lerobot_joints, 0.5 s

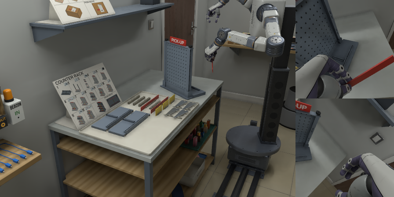R joints 122 14 -94 119 84 -90 108, 417 33 463, 0 0 -100, 100 -7 0, 32, tips 15 23 124, 23 71 125, 6 70 125, -10 40 66, -21 39 60. L joints -5 66 -1 125 68 -67 39, 416 294 238, -21 -34 -92, -98 5 21, 0, tips 15 -41 124, 25 -53 126, 6 -54 125, -10 -42 56, -21 -39 54. Torso joints 833. Base. Camera 518 2266 791, 16 -90 -40, -98 -17 -2
{"right_j1.pos": 122.1, "right_j2.pos": 14.0, "right_j3.pos": -94.3, "right_j4.pos": 118.9, "right_j5.pos": 83.9, "right_j6.pos": -89.9, "right_j7.pos": 108.4, "right_grip.pos": 33, "right_thumb_x.pos": 14.9, "right_thumb_y.pos": 23.5, "right_thumb_z.pos": 124.1, "right_index_x.pos": 23.5, "right_index_y.pos": 70.6, "right_index_z.pos": 125.1, "right_middle_x.pos": 5.9, "right_middle_y.pos": 70.4, "right_middle_z.pos": 125.1, "right_ring_x.pos": -9.7, "right_ring_y.pos": 40.2, "right_ring_z.pos": 65.6, "right_little_x.pos": -21.3, "right_little_y.pos": 39.3, "right_little_z.pos": 59.8, "left_j1.pos": -5.1, "left_j2.pos": 66.4, "left_j3.pos": -1.3, "left_j4.pos": 125.5, "left_j5.pos": 68.3, "left_j6.pos": -67.3, "left_j7.pos": 38.8, "left_grip.pos": 0, "left_thumb_x.pos": 15.2, "left_thumb_y.pos": -40.6, "left_thumb_z.pos": 124.0, "left_index_x.pos": 24.6, "left_index_y.pos": -52.8, "left_index_z.pos": 125.6, "left_middle_x.pos": 5.9, "left_middle_y.pos": -53.5, "left_middle_z.pos": 125.1, "left_ring_x.pos": -10.0, "left_ring_y.pos": -42.1, "left_ring_z.pos": 56.4, "left_little_x.pos": -20.9, "left_little_y.pos": -38.9, "left_little_z.pos": 53.6, "t1.pos": 833.2, "forward.pos": 0.0, "left.pos": 0.0, "turn_left.pos": 0.0}

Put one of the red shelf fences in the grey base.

{"right_j1.pos": 122.1, "right_j2.pos": 13.9, "right_j3.pos": -94.3, "right_j4.pos": 118.9, "right_j5.pos": 83.9, "right_j6.pos": -89.9, "right_j7.pos": 108.4, "right_grip.pos": 34, "right_thumb_x.pos": 14.8, "right_thumb_y.pos": 23.6, "right_thumb_z.pos": 124.1, "right_index_x.pos": 23.5, "right_index_y.pos": 70.5, "right_index_z.pos": 125.1, "right_middle_x.pos": 5.7, "right_middle_y.pos": 70.3, "right_middle_z.pos": 125.2, "right_ring_x.pos": -9.7, "right_ring_y.pos": 40.2, "right_ring_z.pos": 65.7, "right_little_x.pos": -21.1, "right_little_y.pos": 39.3, "right_little_z.pos": 59.9, "left_j1.pos": -0.4, "left_j2.pos": 59.3, "left_j3.pos": -11.7, "left_j4.pos": 122.2, "left_j5.pos": 50.7, "left_j6.pos": -70.0, "left_j7.pos": 49.1, "left_grip.pos": 0, "left_thumb_x.pos": 18.0, "left_thumb_y.pos": -59.5, "left_thumb_z.pos": 116.0, "left_index_x.pos": 21.6, "left_index_y.pos": -42.7, "left_index_z.pos": 121.5, "left_middle_x.pos": 5.3, "left_middle_y.pos": -43.9, "left_middle_z.pos": 120.2, "left_ring_x.pos": -10.2, "left_ring_y.pos": -42.3, "left_ring_z.pos": 55.8, "left_little_x.pos": -20.2, "left_little_y.pos": -38.8, "left_little_z.pos": 54.0, "t1.pos": 833.2, "forward.pos": 0.0, "left.pos": 0.1, "turn_left.pos": 0.0}
